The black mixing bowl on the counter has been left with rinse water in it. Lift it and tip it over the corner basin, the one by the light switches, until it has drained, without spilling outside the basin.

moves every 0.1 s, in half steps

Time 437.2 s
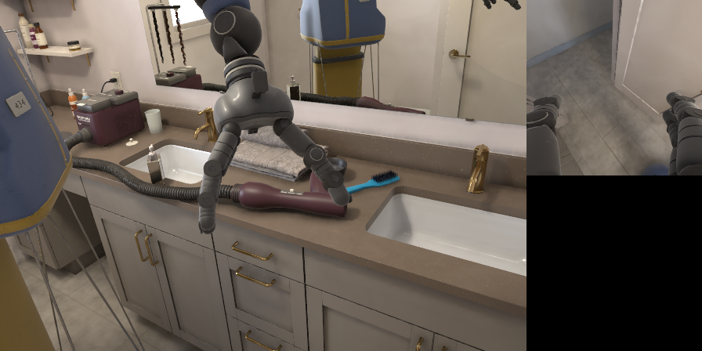C527 R499573367514573433402500479152t500408677i515590678m485590678e432441362

R496496503
hold
R497496501501502498500
R496498500
R495498497502504496500
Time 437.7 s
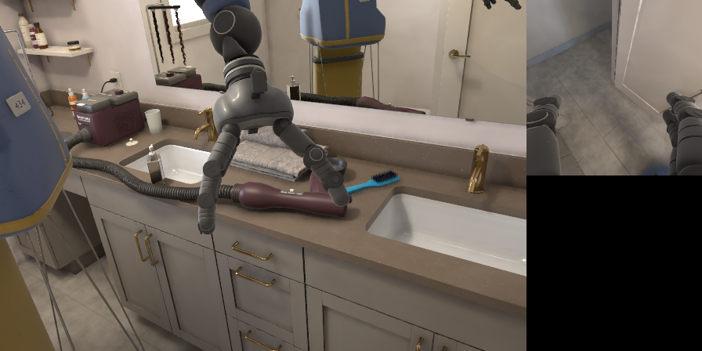C527 R498573367514573434402501481152t500408677i515590678m485590678e432441361

R496498495504506493500
R494498494507510492500
R492498493507510492500
R493498492508512490500
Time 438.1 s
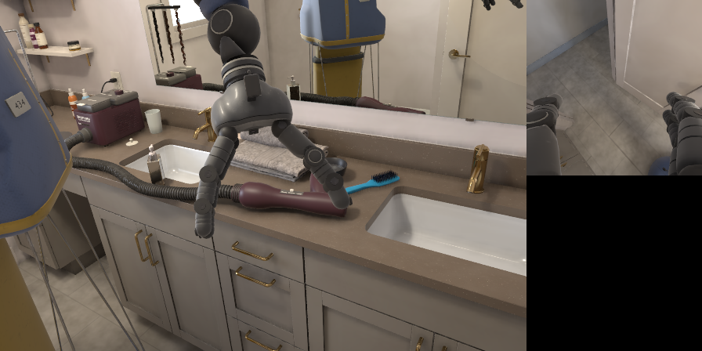C527 R498573365514576436401507487152t500408677i515590678m485590678e430442357

R494500490509514489500
R492500489509516487500
R491502488510518485500
R491502488513520484500
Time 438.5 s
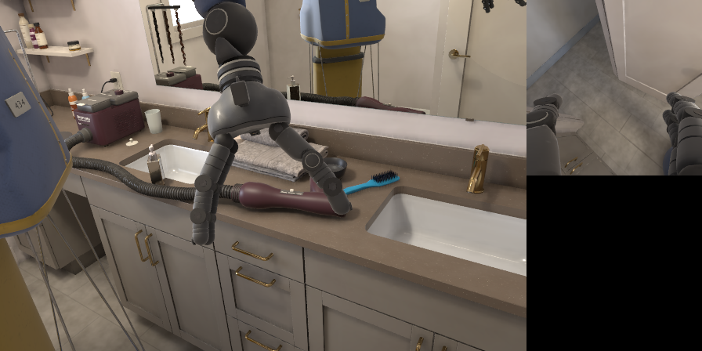C527 R497574362514579440402518501152t500408677i515590678m485590678e426444351

R489502487514522483500
R490502485514524483500
R489506487516526484500
R491506488517528482500
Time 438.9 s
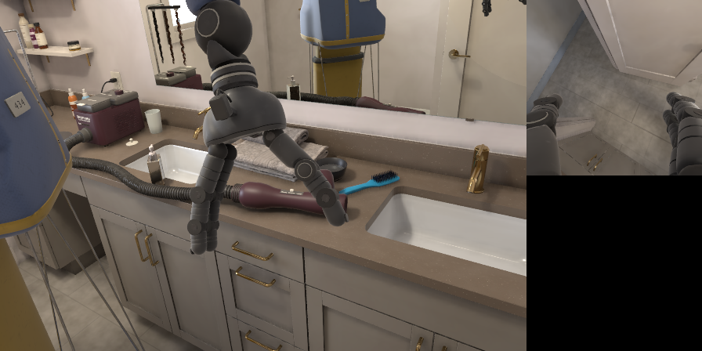C527 R495576359513584447407529521152t500408677i515590678m485590678e420447340

R491508488518528480500
R488510489520530481500
R490510490520532481500
R489510491521532482500
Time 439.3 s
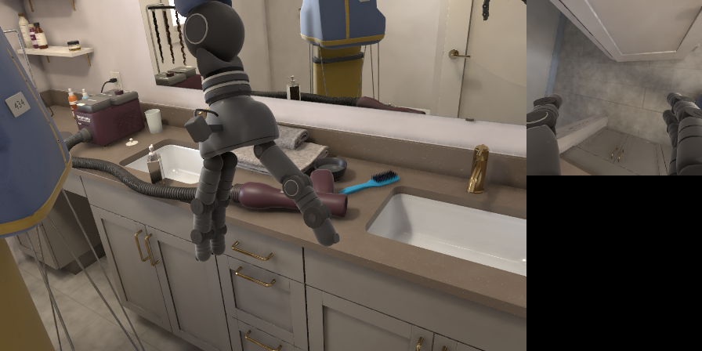C527 R494579356515588456419537546152t500408677i515590678m485590678e414454329

R490512492522534480500
R489514494522536480500
R492514498523536483500
R493516501525536484500
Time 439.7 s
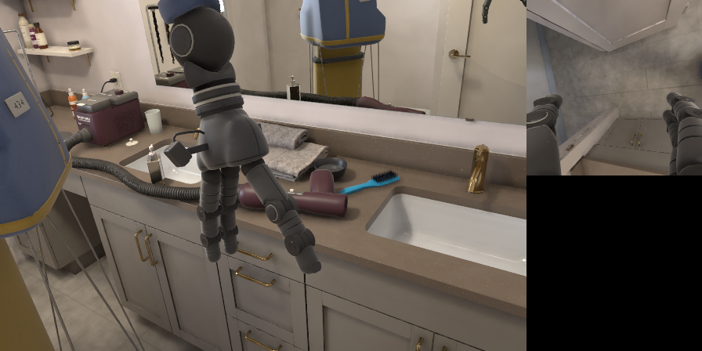C527 R492583355517593467440536571152t500408677i515590678m485590678e406463316

R494518503526538482500
R493518505528540483500
R493518508527540485500
R496518511528540486500
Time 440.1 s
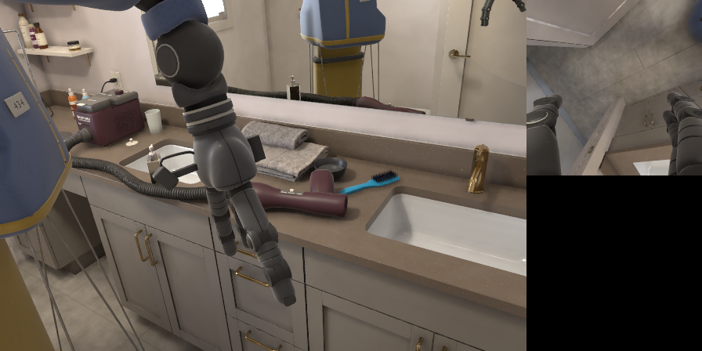C527 R492588357520596480468525591152t500408677i515590678m485590678e399476305

R499518515529540489500
R499516518529540489500
R500518521528540490500
R500518525530540491500
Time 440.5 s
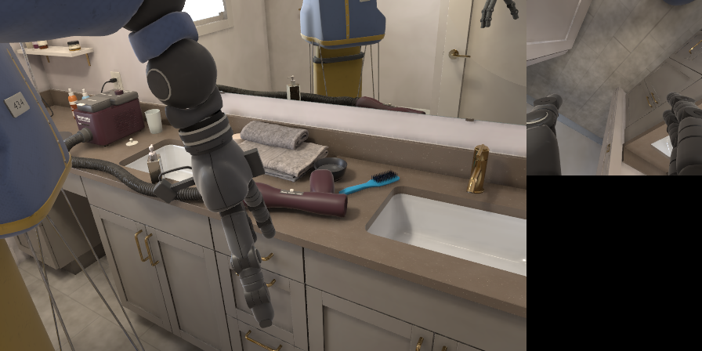C527 R492592361524597495499506600152t500408677i515590678m485590678e393491296

R502516526532538492500
R504514530532538492500
R505514532532538495500
R505512537531536497500
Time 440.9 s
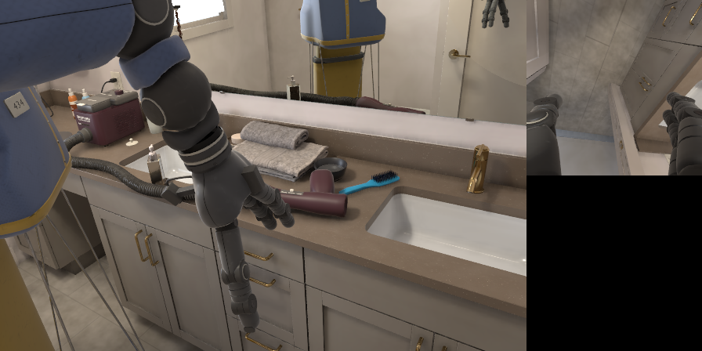C527 R494596367529595510527482595152t500408677i515590678m485590678e389509289

R506510540530534499500
R507510541532534499500
R509508542532534499500
R509506542531532501500
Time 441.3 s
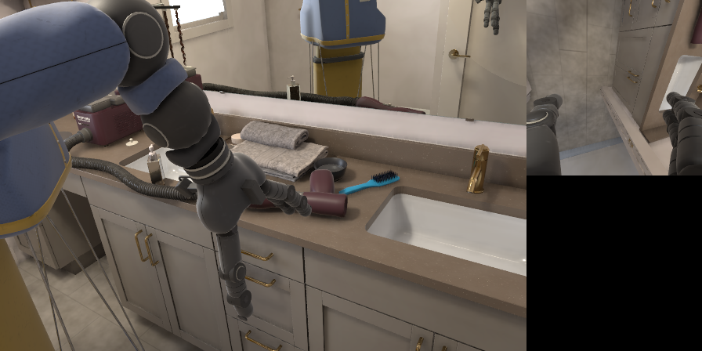C527 R496598376533591524549462578152t500408677i515590678m485590678e387526286

R508502543530530503500
R509500546532528504500
R508500548529526505500e500600500
R509498546529524505500e504602505
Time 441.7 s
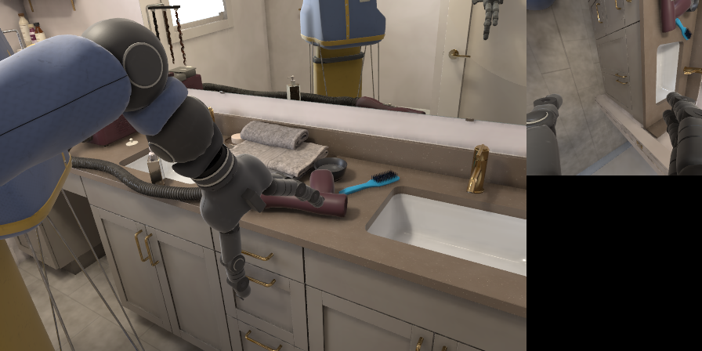C527 R498599385536586536565449556152t500408677i515590678m485590678e387540285

R511494547528522506500e511596509
R511496547528522506500e509596512
R511496547526520507500e509590512
R510492544524518506500e509574512
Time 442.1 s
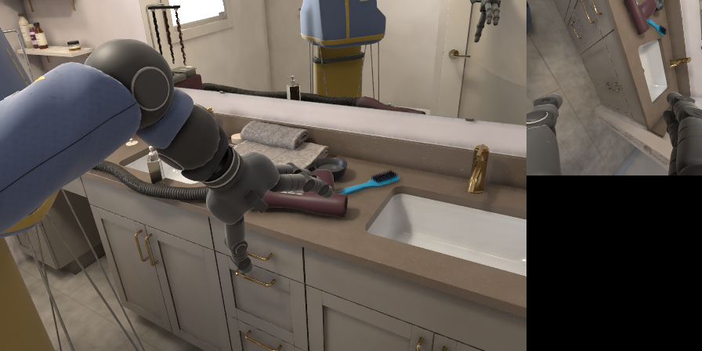C527 R501599394538580547575444535152t500408677i515590678m485590678e389556287

R508492543524518506500e508570514
R506488540521516507500e507564513
R505488537521514507500e506558515
R506490535519512506500e506552515
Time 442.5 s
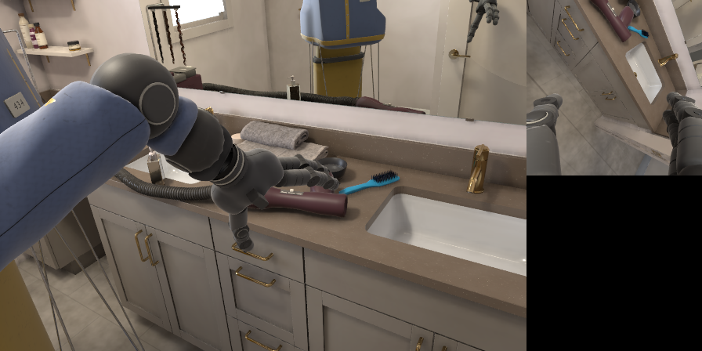C527 R502597403540574554581444516152t500408677i515590678m485590678e392568289

R505490532517510507500e505546512
R504492530515510506500e505542512
R503492527513508505500e503538511
R503490524511508504500
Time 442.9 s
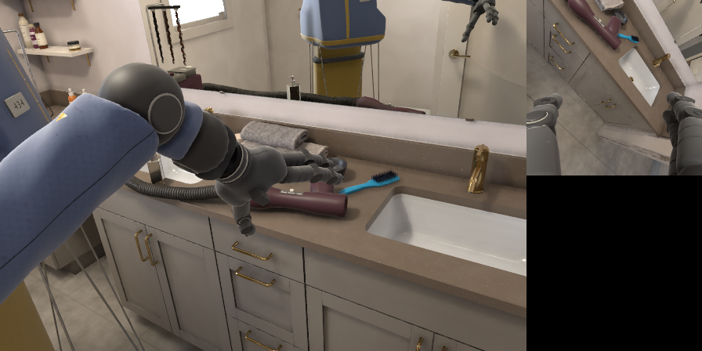C527 R504596408540570559584447505152t500408677i515590678m485590678e394575292

R500490521511506504500
R499492518510504503500
R499494513505504503500
R500494512504502502500
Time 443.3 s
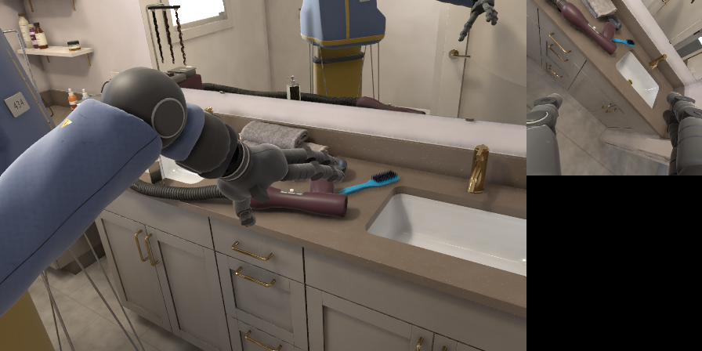C527 R504595411541567562586449499152t500408677i515590678m485590678e395579294

hold
hold
hold
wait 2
R495494504
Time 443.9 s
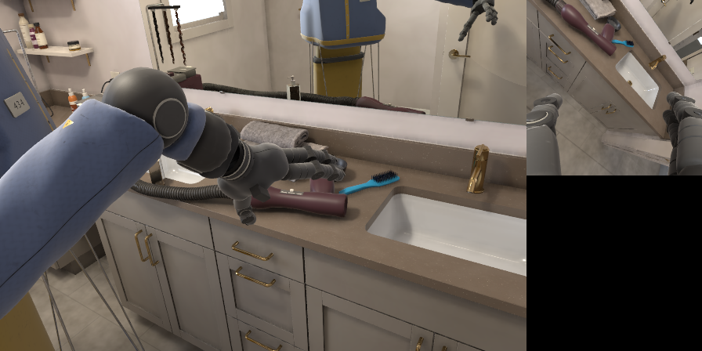C527 R504595412541567562586449499152t500408677i515590678m485590678e395579294

R494494506
hold
R498496504
hold
Rt500501500i500499500m500499500
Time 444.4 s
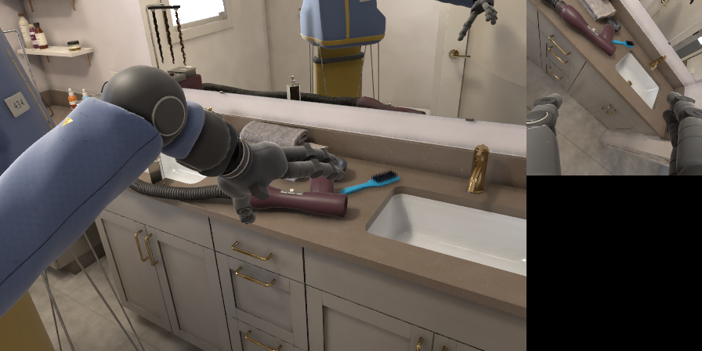C527 R504594412541567562586449499152t500408677i515590678m485590678e395579294

R500498509t500505500i500495500m500495500
R501502519
R506508535499500502500t500504500i500496500m500496500
R513512551t500504500i500496500m500496500
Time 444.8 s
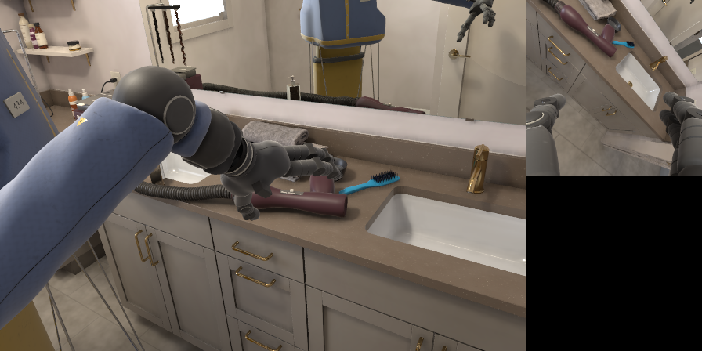C527 R506596417540567562586450499149t500414677i515585678m485585678e399580296

R518514562501498503500i500499500m500499500
R520518571500498504500t500506502i500495501m500495501
R520520575498498504500t500501500i500499500m500499500e571552557
R523522586498496504500t500506502i500494501m500494501
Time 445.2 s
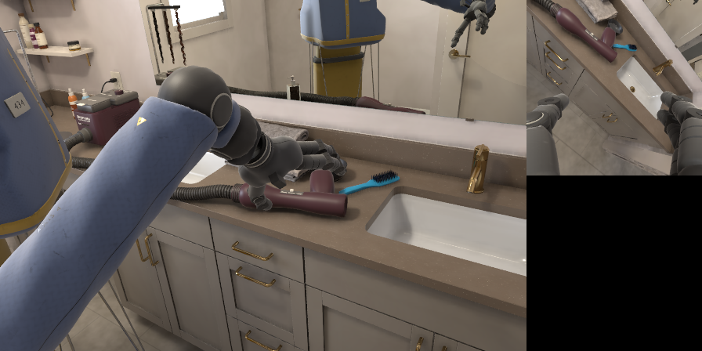C527 R511600432537569563588452501140t500418678i515581679m485581679e414590306

R525524596499496506500t500498499i500502499m500502499
R527524600498496508500t500506501i500495501m500495501
R530524599496496507500t500497498i500502499m500502499e580516571
R530522599496494507500e575494559
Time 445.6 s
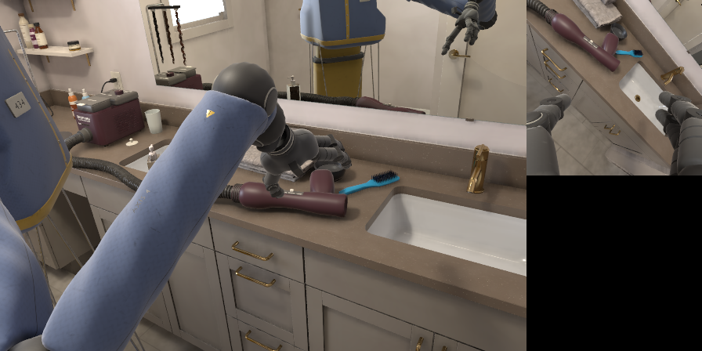C527 R517606453531572563590457505137t500420678i515579679m485579679e433597323

R528520598496494507500e571472548
R528522598498496508500e568458542
R530522599498496508500e568446542
R531522597498494508500e568444547
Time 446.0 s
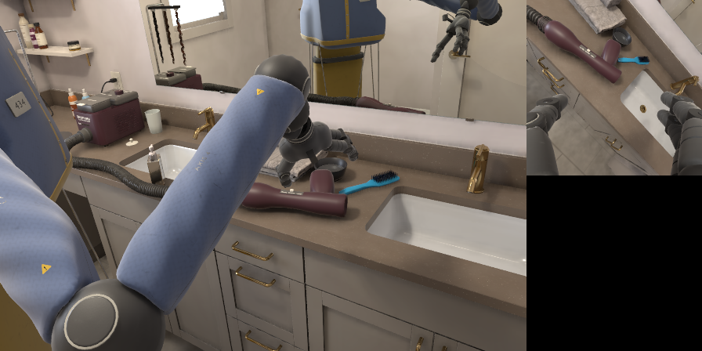C527 R524612474523575562592463510142t500417676i515581678m485581678e449589335

R532522600498492508500e567464564
R532522600497494510500e566490584
R533522602497494510500e565482586
R533524602497494510500e561478588
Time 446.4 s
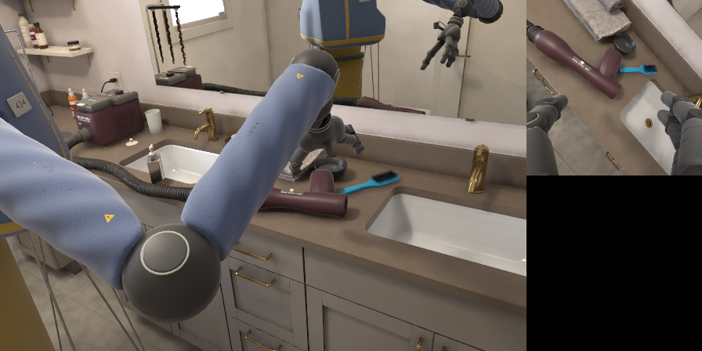C527 R532618495514578561594470516142t500417676i515581678m485581678e464583352

R533522602497492510500e556486597
R531524601497492510500e553494607
R530524603496492511500e551472601
R530526603496492511500e550460605
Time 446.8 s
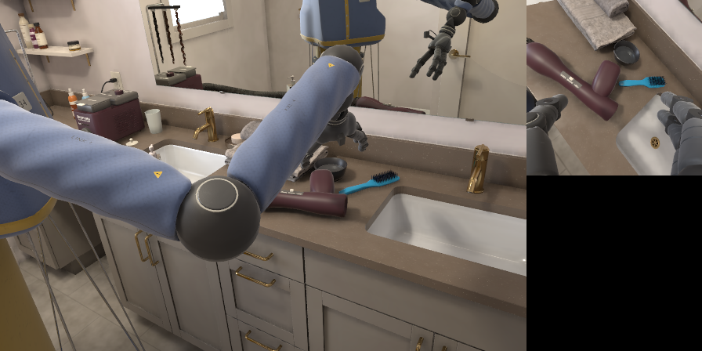C527 R538624517503580560595480523142t500417676i515581678m485581678e477579374

R532524604496492511500e548446608
R530528603496492511500e539456615
R531528601496492511500e533468630
R526534601496492511500e528472641
